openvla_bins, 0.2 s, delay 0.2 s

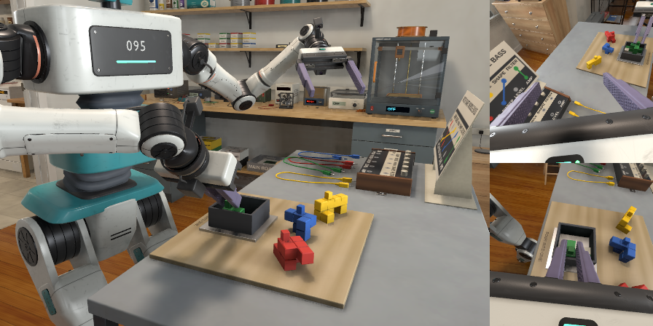R -31 69 738, 32 43 84, 91 11 -40, 19. L 244 -197 1027, 15 75 -64, -99 9 -13, 128. Base. Camera 336, 1 -96 -27

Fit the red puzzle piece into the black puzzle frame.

135 115 115 127 145 135 117 128 128 128 128 128 128 255 128 128 128
